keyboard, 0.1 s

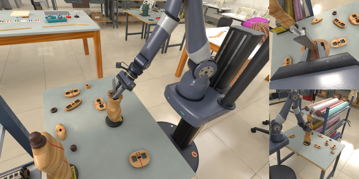R -64 485 521, -59 74 -32, -47 0 88, 27. Base. Camera 1448, 6 65 76, 100 -9 0

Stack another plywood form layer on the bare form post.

> x27
